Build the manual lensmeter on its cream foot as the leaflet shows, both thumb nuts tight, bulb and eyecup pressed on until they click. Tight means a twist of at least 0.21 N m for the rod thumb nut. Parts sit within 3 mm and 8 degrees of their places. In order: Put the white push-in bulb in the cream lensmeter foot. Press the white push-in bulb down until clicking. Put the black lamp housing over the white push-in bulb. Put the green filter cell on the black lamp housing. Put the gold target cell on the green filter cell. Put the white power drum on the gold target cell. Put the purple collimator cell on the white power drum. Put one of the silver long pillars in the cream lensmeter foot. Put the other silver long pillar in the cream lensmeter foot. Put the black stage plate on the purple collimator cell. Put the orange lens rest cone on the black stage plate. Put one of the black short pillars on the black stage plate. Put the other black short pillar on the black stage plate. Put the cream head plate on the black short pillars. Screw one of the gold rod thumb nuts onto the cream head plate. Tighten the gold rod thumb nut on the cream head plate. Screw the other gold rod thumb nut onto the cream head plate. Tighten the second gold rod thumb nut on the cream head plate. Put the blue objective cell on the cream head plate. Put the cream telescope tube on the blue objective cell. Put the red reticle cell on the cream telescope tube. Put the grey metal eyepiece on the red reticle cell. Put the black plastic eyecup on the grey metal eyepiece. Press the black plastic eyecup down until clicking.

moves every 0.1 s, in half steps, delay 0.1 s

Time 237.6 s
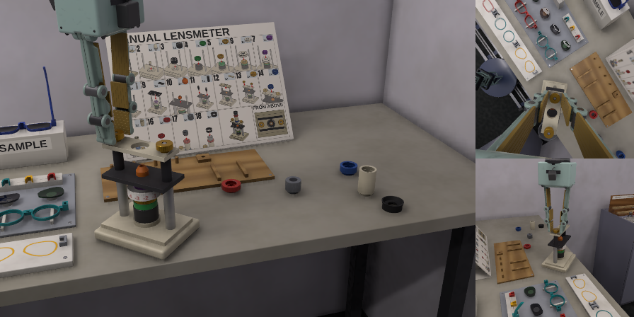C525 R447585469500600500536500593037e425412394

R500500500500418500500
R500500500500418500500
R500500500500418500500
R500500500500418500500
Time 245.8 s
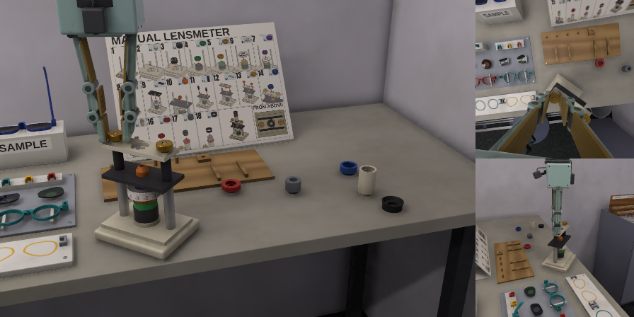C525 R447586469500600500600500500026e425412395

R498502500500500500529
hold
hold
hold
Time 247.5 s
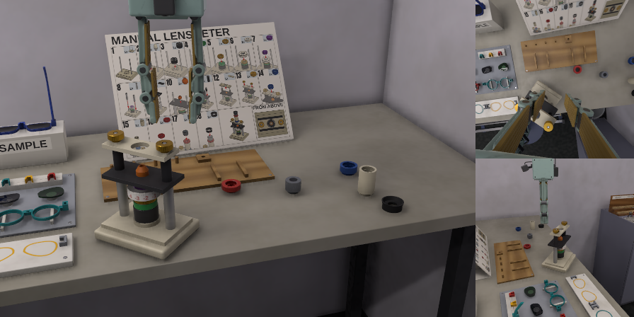C525 R474583482498600499600502499055e438420400

R598540545
R596542545504498496500
R596542545
R596542545
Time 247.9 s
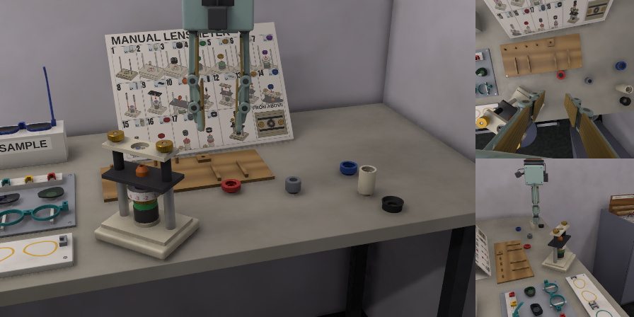C525 R493591491498600499600502500055e451432408

R596542545
R596542547
R596542547
R596540547
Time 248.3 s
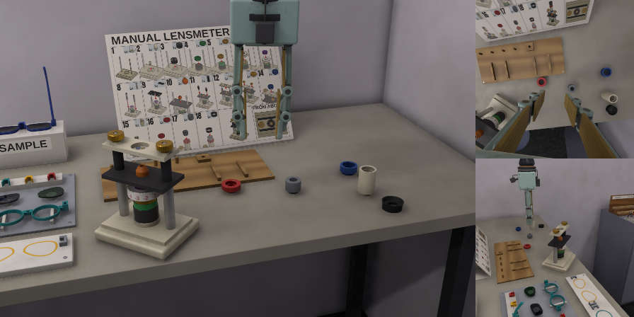C525 R513599501498600498600502500055e463447416

R598540547
R598540547
R596540547
R596540547
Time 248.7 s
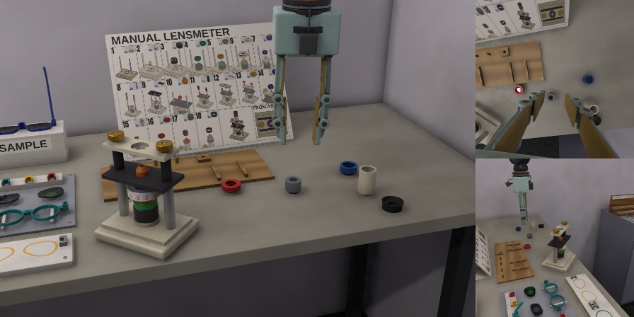C525 R533606510498600498600502500055e475466423

R594542547
R587542541
R579542538
R563542533
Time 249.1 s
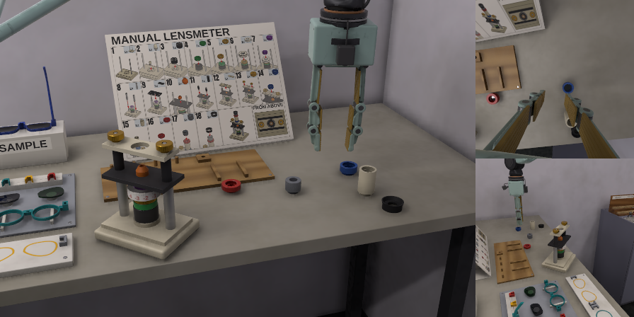C525 R551613519498600498600502500055e486491428

R546546525
R527538514
R515520507
hold
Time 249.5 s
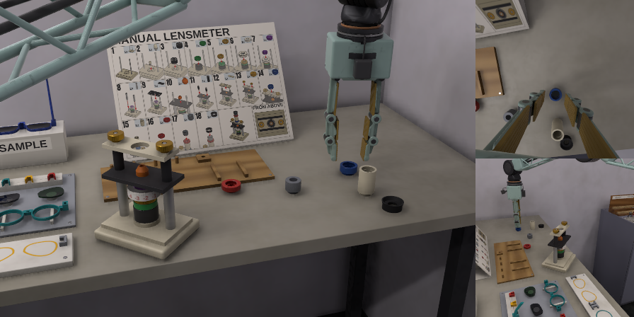C525 R559621523499600499600501500055e492511431

hold
hold
hold
R500514500
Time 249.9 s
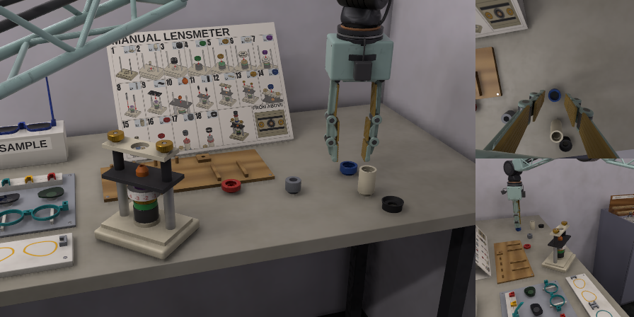C525 R560621523500600500600500500055e491510431

R498526500
R498532502
R500524502
R502514500
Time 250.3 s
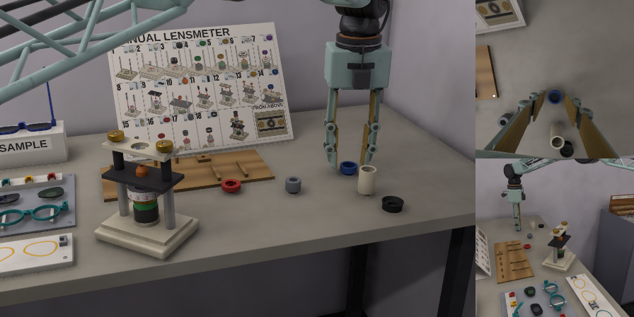C525 R559626524500600500600500500055e492512431

R500504500500500500500
hold
hold
R502500500500500500460
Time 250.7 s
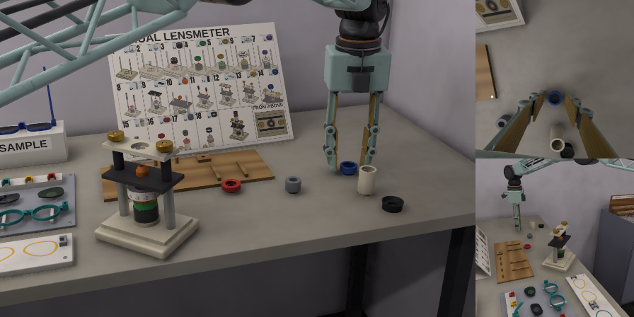C525 R559627524500600500600500500055e492514431

R502500500500500500460
R500500500500500500460
R500500500500500500460
R500500500500500500462
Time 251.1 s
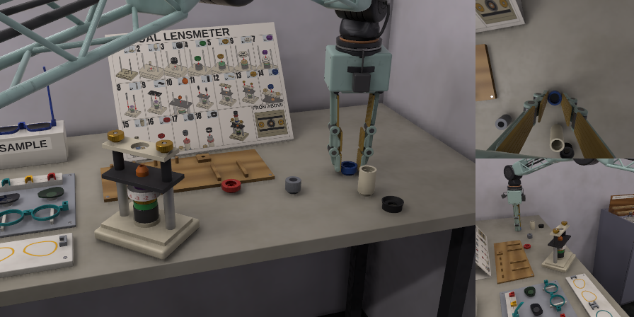C525 R559627524500600500600500500037e492514431

R500500500
hold
hold
R494472496500498500500
R485444493500496500500
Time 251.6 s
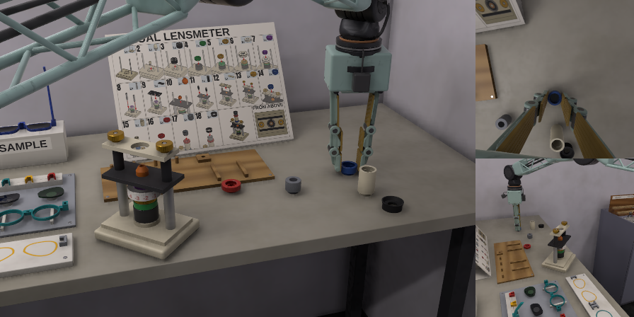C525 R559627524500600500600500500037e492514431

R465428483500494500500
R448440472498492500500
R433446465498490500500
R423444460498490502500
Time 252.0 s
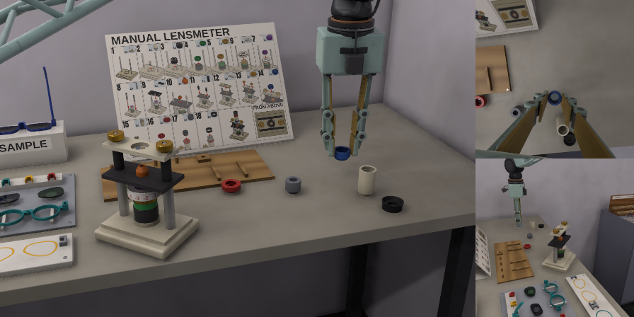C525 R553616520501600501600499504037e487494429

R412448457498490502500
R408450451496490502500
R406452449496488504500
R406454447494488504500
